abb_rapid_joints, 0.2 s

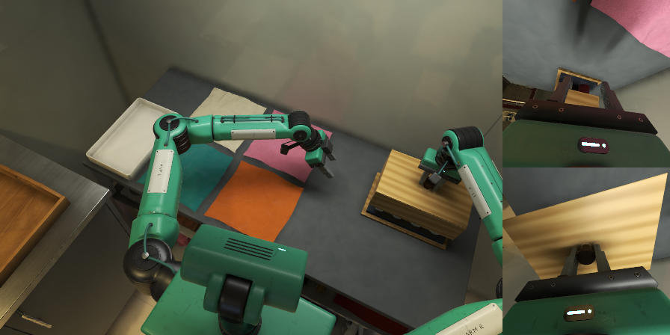R joints 102 40 -94 79 -82 95 -140, 689 -281 175, 1 1 -100, 4 100 1, 31. L joints 88 31 -87 93 98 -57 -16, 653 6 113, 15 -57 -81, 97 26 -1, 60. Torso joints 526. Base. Camera -57 -93 1132, 48 27 -84, 48 -88 -1
T_ROB_R: MoveAbsJ [102.0,40.5,-94.3,78.8,-81.9,94.5,-139.6], vmax, fine, tool0;
T_ROB_R: g_MoveTo 31.1;
T_ROB_L: MoveAbsJ [87.9,31.2,-87.2,92.8,97.6,-56.9,-15.9], vmax, fine, tool0;
T_ROB_L: g_MoveTo 59.7;
Set_torso [526.0];
Set_base [0.0,0.0,0.0];

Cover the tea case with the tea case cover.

T_ROB_R: MoveAbsJ [100.4,41.0,-95.1,79.8,-82.7,92.5,-139.2], vmax, fine, tool0;
T_ROB_R: g_MoveTo 21.3;
T_ROB_L: MoveAbsJ [87.9,31.2,-87.2,92.8,97.6,-57.0,-15.9], vmax, fine, tool0;
